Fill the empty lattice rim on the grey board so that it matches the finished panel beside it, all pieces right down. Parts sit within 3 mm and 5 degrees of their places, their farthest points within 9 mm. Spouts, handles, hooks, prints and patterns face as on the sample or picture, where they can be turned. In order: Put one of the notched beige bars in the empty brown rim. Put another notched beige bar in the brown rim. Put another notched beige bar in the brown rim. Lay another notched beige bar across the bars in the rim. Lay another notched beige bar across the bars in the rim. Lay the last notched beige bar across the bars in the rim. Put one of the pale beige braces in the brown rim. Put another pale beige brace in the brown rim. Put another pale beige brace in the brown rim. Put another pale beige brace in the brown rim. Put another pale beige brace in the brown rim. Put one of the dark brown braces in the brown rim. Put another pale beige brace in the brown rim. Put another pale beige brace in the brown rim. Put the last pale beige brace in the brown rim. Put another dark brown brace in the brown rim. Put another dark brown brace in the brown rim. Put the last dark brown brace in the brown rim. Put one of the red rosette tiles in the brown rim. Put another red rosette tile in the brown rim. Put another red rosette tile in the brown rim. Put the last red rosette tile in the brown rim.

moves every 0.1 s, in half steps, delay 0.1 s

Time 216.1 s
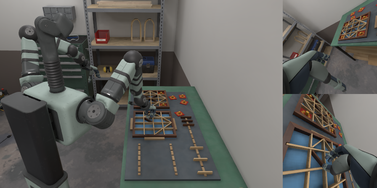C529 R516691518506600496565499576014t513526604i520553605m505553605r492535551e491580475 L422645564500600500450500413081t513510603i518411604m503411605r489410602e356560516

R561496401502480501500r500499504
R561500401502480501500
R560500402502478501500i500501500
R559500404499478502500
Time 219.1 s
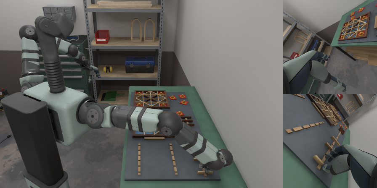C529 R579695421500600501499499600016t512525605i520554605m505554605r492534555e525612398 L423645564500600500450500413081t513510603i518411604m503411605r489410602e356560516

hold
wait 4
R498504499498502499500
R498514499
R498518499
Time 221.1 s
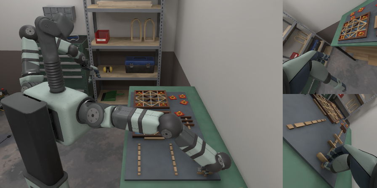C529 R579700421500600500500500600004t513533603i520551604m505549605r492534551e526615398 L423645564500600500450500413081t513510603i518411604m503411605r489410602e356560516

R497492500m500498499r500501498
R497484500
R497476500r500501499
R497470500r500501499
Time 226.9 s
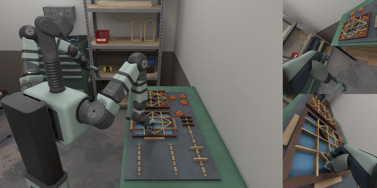C529 R513697494508600503561492579003t513533603i520550605m505548604r492536548e496582473 L422645564500600500450500413081t513510603i518411604m503411605r489410602e356560516

hold
hold
Rm500497499
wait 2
R500506497498500503500t502508498i499496499m499495498
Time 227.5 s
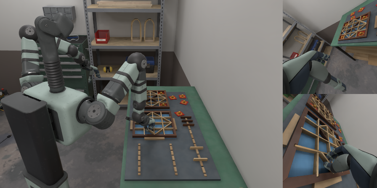C529 R513697494508600503561492579003t513533603i520550605m506548605r492536548e495582474 L422645564500600500450500413081t513510603i518411604m503411605r489410602e356560516

R501512498495500503500t502515494i498493497m499492496
R501516498493500505500t502516493i498492497m499491495
R501516498493500505500t502516493r500501499
R501514498496500505500
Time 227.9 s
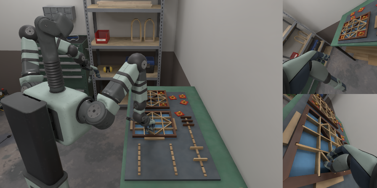C529 R513700494505600500561497579001t513534603i519549604m505547604r492536548e496583474 L422645564500600500450500413081t513510603i518411604m503411605r489410602e356560516

R500512497498500503500m500492496
hold
R500504497499500502500
hold
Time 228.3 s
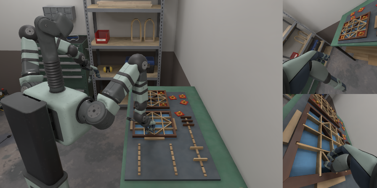C529 R513701494504600498561499579001t513535603i519549604m506547604r492536547e496584475 L422645564500600500450500413081t513510603i518411604m503411605r489410602e356560516

hold
Rt501512495i500494498m499494497
R498502499t500504498i500498499m500498499
Rt500499500i500501500m500501500
hold
Ri500501500m500501500
R500496497t500499500i500501500m500501500
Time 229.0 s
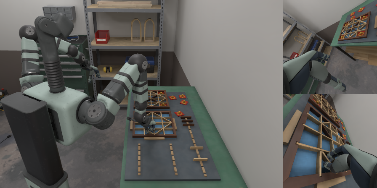C529 R513701494503600498561500579004t513533603i519550604m506549604r492536547e496584475 L422645564500600500450500413081t513510603i518411604m503411605r489410602e356560516

R500486497t500498500i500503500m500502500
R500474497t500498500m500502500
R500464497t500498500i500501500m500502500
R508458493500496500500t500496501i500502501m500503501r500499504
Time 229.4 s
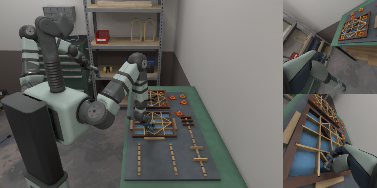C529 R513699494503600498561500579007t513531603i519553604m506550604r492536547e496581473 L422645564500600500450500413081t513510603i518411604m503411605r489410602e356560516

R536458480500488500500t500495501r500498505
R569466465502480501500i500501501r500498506
R590480454500474503500t499497500m499501500r500499504
R600494449500472503500i501499500r500499503
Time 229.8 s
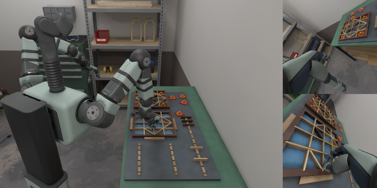C529 R521690491503600498555500584014t513527604i519554605m506553605r492534552e502574459 L422645564500600500450500413081t513510603i518411604m503411605r489410602e356560516

R602500449502470501500
R602500449500470500500
R600500449500470500500
R598500448500470500500
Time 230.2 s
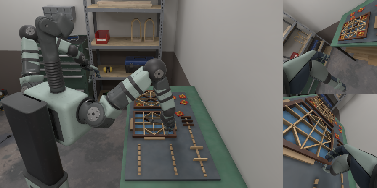C529 R546689479501600499533500594016t512525604i520554605m505554605r492534555e517581438 L423645564500600500450500413081t513510603i518411604m503411605r489410602e356560516

R598500448502470501500
R597500449502470501500
R591506453500472500500
R582510458500476500500
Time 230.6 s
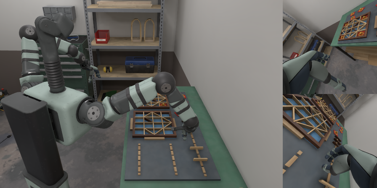C529 R565690470500600500514500599016t512525604i520554605m505554605r492533555e524590430 L423645564500600500450500413081t513510603i518411604m503411605r489410602e356560516

R558512469500484500500
R535514479500490500500
R515512491
R504510495500498497500
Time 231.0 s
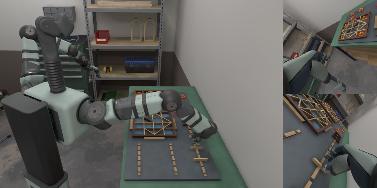C529 R578693463499600500500500600016t512525604i520554605m505554605r492533555e529604424 L423645564500600500450500413081t513510603i518411604m503411605r489410602e356560516

hold
hold
hold
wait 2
R496496502
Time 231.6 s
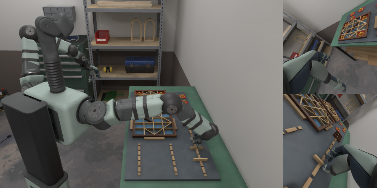C529 R579695463500600500499500600016t512525604i520554605m505554605r492533555e530606423 L423645564500600500450500413081t513510603i518411604m503411605r489410602e356560516

R495496503
hold
hold
R497498498
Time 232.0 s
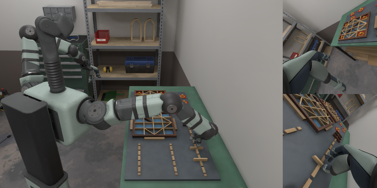C529 R579694463500600500499500600016t512525604i520554605m505554605r492533555e530606424 L423645564500600500450500413081t513510603i518411604m503411605r489410602e356560516

hold
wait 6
R496506499
R496516499
R497520498
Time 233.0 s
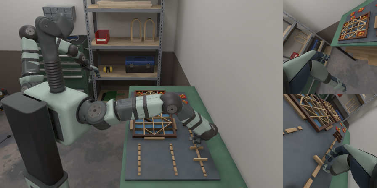C529 R578696463500600500499500600016t512525604i520554605m505554605r492533555e530606424 L423645564500600500450500413081t513510603i518411604m503411605r489410602e356560516

R497520498i500498500m500499500
R497514500t500501500
R497508500t501506499i499497499m500498499r500501498
Rt500501500i499500500m500499500r500500501
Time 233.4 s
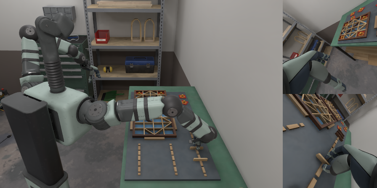C529 R579700463500600500499500600014t512526604i520552605m505553605r492534555e530610424 L423645564500600500450500413081t513510603i518411604m503411605r489410602e356560516

Rt500502500i500498500m500499500r500500501
Rt500502500i500498500m500498500r500500499
Rt500504499i500496499m500497499
Rt500505499r500500497
Ri500497500m500498500r500500498
